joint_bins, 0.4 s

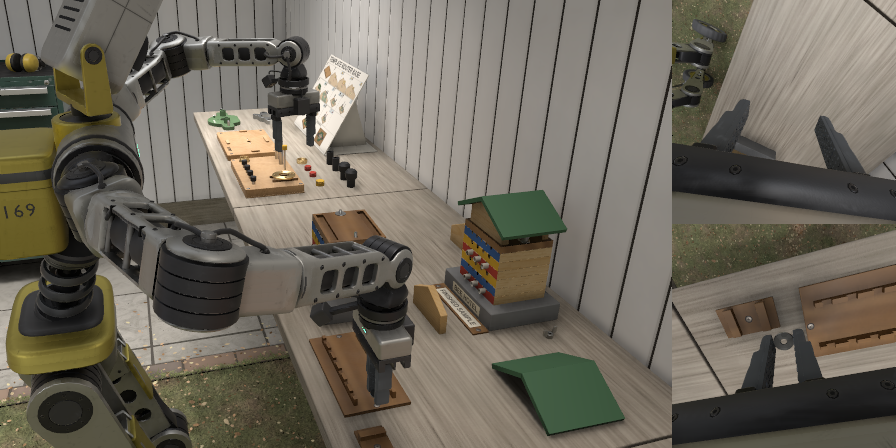R joints 103 75 -117 104 -91 75 31, 398 -388 67, 0 0 -100, 4 100 0, 21. L joints 116 54 -108 91 -75 93 -41, 470 305 232, 0 0 -100, 97 25 0, 74. Torso joints 436. Base. Camera 85 -1072 666, 31 86 -41, 94 -33 1

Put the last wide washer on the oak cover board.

137 77 144 134 147 142 181 42 128 128 128 128 128 128 128 171 128 128 128 128
